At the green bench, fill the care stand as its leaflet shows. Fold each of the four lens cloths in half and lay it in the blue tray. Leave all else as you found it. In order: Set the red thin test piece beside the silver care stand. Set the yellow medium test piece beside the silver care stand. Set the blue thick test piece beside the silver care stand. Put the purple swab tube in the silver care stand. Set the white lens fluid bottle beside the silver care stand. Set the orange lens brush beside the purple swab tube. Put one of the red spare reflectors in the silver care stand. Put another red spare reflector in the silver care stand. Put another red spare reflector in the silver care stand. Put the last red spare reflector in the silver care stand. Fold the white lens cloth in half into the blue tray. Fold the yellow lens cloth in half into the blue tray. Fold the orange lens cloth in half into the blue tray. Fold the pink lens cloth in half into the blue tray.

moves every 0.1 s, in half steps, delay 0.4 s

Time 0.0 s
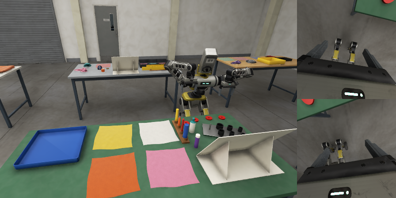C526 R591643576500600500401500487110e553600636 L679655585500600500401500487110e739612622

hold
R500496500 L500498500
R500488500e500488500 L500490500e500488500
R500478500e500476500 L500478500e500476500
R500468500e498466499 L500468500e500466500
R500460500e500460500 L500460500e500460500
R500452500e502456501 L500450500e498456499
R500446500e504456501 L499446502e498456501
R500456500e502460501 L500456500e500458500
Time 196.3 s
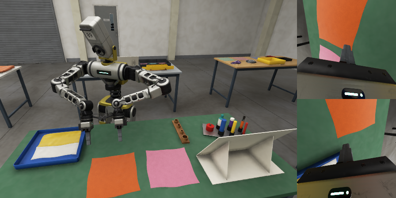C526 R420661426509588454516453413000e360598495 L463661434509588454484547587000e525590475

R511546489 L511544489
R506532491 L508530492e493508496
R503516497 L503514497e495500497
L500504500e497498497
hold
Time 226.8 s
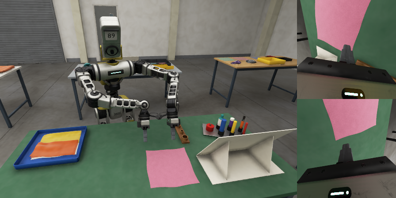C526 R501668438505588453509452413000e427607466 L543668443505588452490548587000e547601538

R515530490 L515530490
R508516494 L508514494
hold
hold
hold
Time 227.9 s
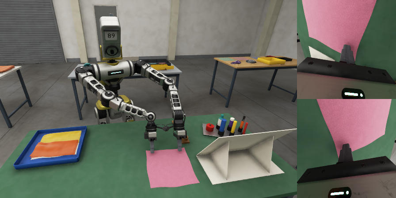C526 R508682433505588452509452413000e439613480 L551682438505588452491548587000e540610532

hold
hold
R499510502
R497510505 L495508503
R492510508 L492508508
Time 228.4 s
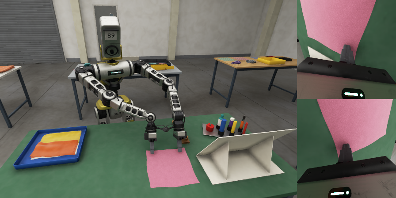C526 R508683434505588452509452413000e440614481 L551683438505588452491548587000e539611531

R486510515502502501500 L486508515
R479510523 L482508522
R478510527 L478508527502502501500
R475510531 L477510531
R473510538 L476510537
R474512543 L474510543
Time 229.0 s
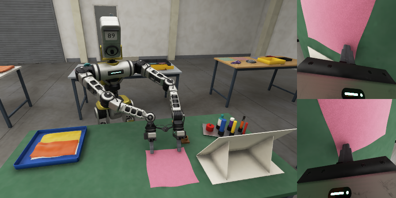C526 R507683435505587451508451413000e436615476 L549683440505587452491549587000e542610534

R476512543 L477510546
R477512546 L480510544
R477512546 L482510545
R479512546 L483510547
R483512547 L485510548
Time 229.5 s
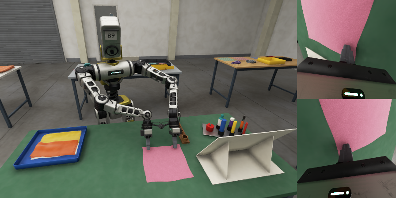C526 R501683444506587451508451413000e428617471 L543683448505587451492549587000e548608543

R485512548 L488510546
R485510548 L489510547
R485510548 L489510547
R487510548 L489510547
R487510548 L491510547
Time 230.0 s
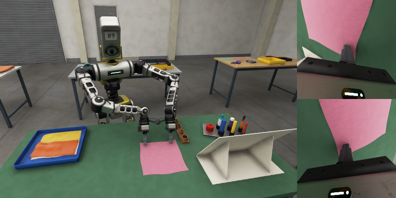C526 R497683454505587451508450414000e425619469 L539683459505587451492549587000e552608552

R489510549 L491510547
R489510547 L491510547
R491510549 L493510548
R491510549 L493510548
R491510549 L493510548
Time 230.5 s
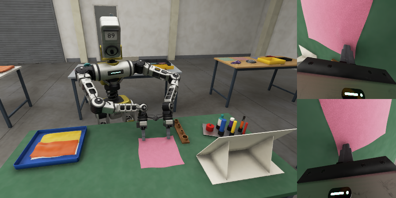C526 R494683465505587451508451413000e424621470 L537683470505587451492549587000e555607561

R491510547 L495510548
R492510545 L496510545
R493510540 L496510538
R494510536 L497510534
R494508531 L496510530
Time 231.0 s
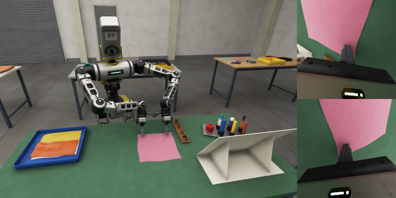C526 R492683476505587451508451413000e426623473 L535683481505587451492549587000e557606570

R495508526 L498510524
R497510518 L499510520
R496510514
R497508512
hold
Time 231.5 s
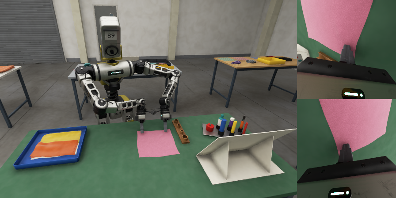C526 R491683483505587451508451413000e427625474 L534683488505587451492549587000e557605575

hold
hold
R499502504510500503500 L500502506510498501500
R499494502516498502500 L501494504516498502500
R499480496520500501500 L501482498520500501500
R500472492524500502510 L501472490524500502510
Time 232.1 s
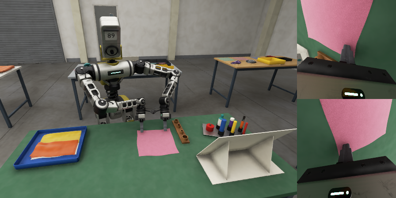C526 R491683485505587451508451413000e427625475 L534683489505587451492549587000e557605576

R500478477526500503500 L504478478526500503500
R501486465524500502511 L507486467524500502515
R500494454522500502500 L506494456522500502500
R500500452520500501511 L507498452520500501512
R500502452518500503500 L507502452518500503500
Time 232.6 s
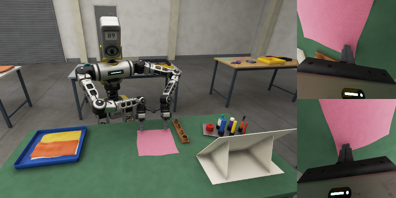C526 R491679485504593465509464407010e425624472 L534680489504593465491536593006e558603571

R500502452518500503512 L509502453518500503511
R502502453518500501500 L509502453518500501500
R500504452518500501506 L506502454516500500506
R500512461514500502500 L506512464512500501500
R501522473508500502500 L505522474510500501500
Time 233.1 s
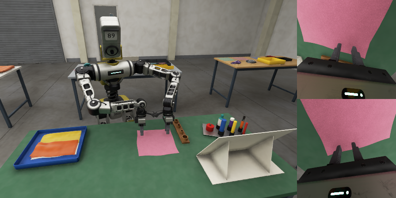C526 R491678473501599485510485402032e420621467 L536678477501599485490515598033e554603552

R501524488504500501500 L503524488
R501520498 L501520496
R499512502 L500512500
hold
hold
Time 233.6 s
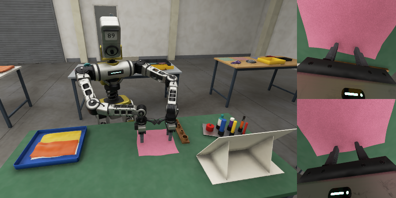C526 R491681461500600500510500401050e420621467 L537681466500600500490500600050e544606535

hold
R500504500 L502504501
R500506500 L500508500
R499506502 L500510500
L500508500
R500502500 L500510500
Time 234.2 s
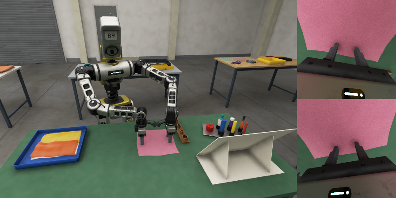C526 R491683461500600500510500401050e420622468 L537683466500600500490500600050e543607535

R501504498 L500508500
hold
R501506498
R501506498500500500495 L500506500500500500495
hold
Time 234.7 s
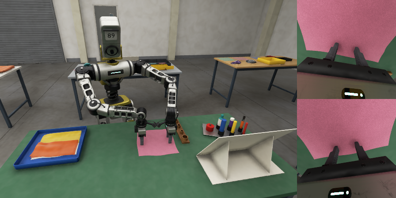C526 R491684462500600500510500401050e420622468 L537684466500600500490500600050e543607535

L500508500
hold
R501504498500500500495 L500506500500500500496
hold
R500506500
L500508500
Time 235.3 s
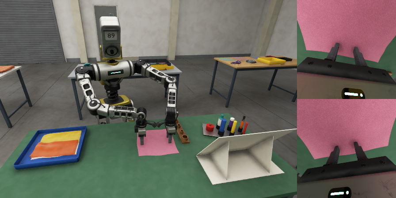C526 R491684462500600500510500401046e420622468 L537684466500600500490500600045e543607534

R500504500500500500496 L500508500499500502495
hold
R501506498 L500506500500500500500
hold
R499506498500500500495 L501506498500500500495
hold
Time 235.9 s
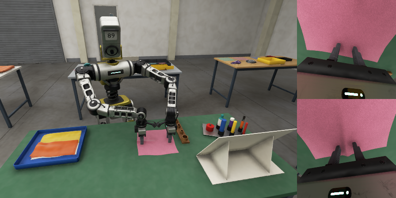C526 R491684462500600500510500401038e420622468 L537684466500600500490500600038e543607535

hold
L500508500
R501506498500500500495 L500508500500500500496
L500506500
hold
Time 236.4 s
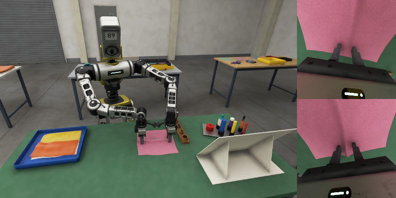C526 R491684462500600500510500401033e420622468 L537684466500600500490500600033e543607535

hold
R499504498500500500495 L500508500500500500494
hold
hold
R500506500 L500506500
R500506500500502500496 L500506500500500500496
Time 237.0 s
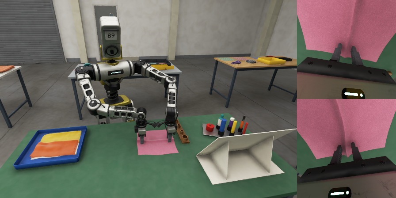C526 R491684462500600500511500401024e420622468 L537684466500600500490500600025e543607535

hold
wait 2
R499506498499500502495 L501508498499500502495
hold
R501506498500500500500 L500506500500500500500
hold
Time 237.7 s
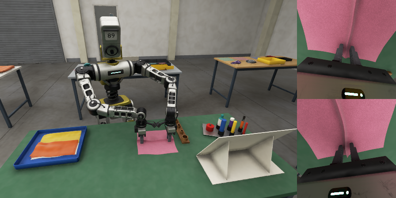C526 R491684462500600500510500400021e420622468 L537684466501600500490500600021e543607535

R499506498500500500495 L500508500500500500495
hold
hold
L500506500
R499506498500500500497 L502506501500500500497
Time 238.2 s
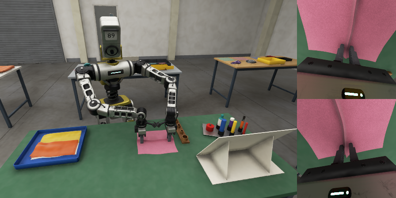C526 R491684462500600500510500401016e420622468 L537684466500600500490500599017e543607535

R499506498500500500505 L502508501500500500497
hold
hold
R498508499499500502505 L500506500502500501497
hold
L501508498500500500504
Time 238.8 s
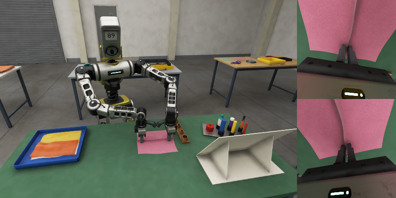C526 R491684461500600500510500401008e420622468 L537684466500600500490500599009e543607535

R498506499
R501506498500500500490 L500506500500500500495
hold
R499508498
L500508500
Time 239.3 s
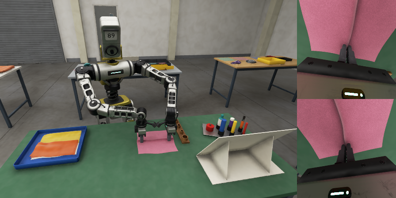C526 R491684462500600500510500401003e420622468 L537684466500600500490500599004e543607534

R499506498
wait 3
L500506500
hold
hold
R499498498 L500498500
R499488498 L500488500
R501472498 L502472501
R502462501 L502460501
R499458502 L500456500
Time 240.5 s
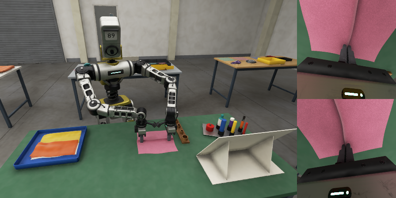C526 R491684462500600500510500401002e420622468 L537684466500600500490500599002e543607535

R500456500 L500456500
R501456498502502501500 L500456500
R498456499 L500456500
R498456499 L500456500
R500456500 L500456500500502500500
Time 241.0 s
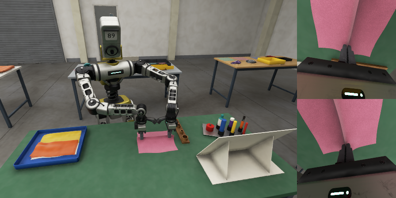C526 R491675462500600500510500401002e419618466 L537675466500600500490500599002e545603536

R500456500 L502456501e504476499
R500456500 L502456501e505474503
R500456500 L500456500e504476501
R500456500 L500456500
R499456502 L501456498
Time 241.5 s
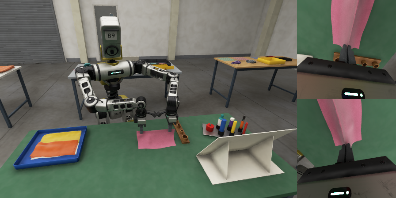C526 R491663461500600500510500400002e419613463 L537663466500600500491500600002e547597537

R500456500 L500456500
R500456500e502472494 L500456500
R500456500e500464492 L500456500
R498460499e499458489 L500460500
R498466499 L500466500
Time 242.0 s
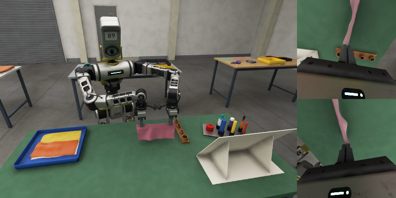C526 R491650461500600500510500400002e420608462 L537650466500600500491500600002e548591538

R500474500 L500474500
R500482500e501484498 L502482501
R500490500e499484498 L502490501
hold
hold
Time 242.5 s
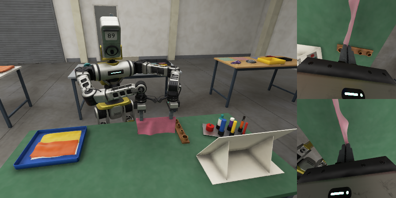C526 R491639461500600500510500400002e421600460 L537639466500600500491500600002e548587538

hold
hold
L500500500
hold
hold
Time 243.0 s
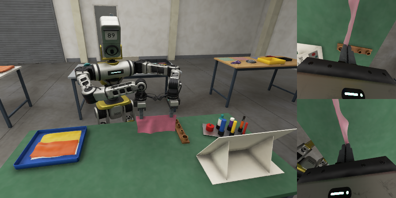C526 R491637461500600500510500400002e421597460 L537637466500600500491500600002e548586538

hold
B500500498
B500500492
B500500481
B500500470
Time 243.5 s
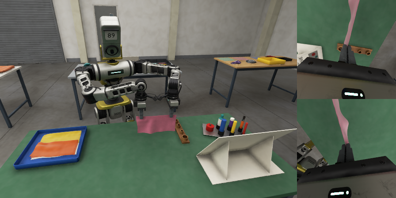C526 R491637461500600500510500400002e421597460 L537637466500600500491500600002e548586538

L499500498 B500500460
R496500499 L499500498 B500500450
B500500442
L498500499 B500500436
B500500430
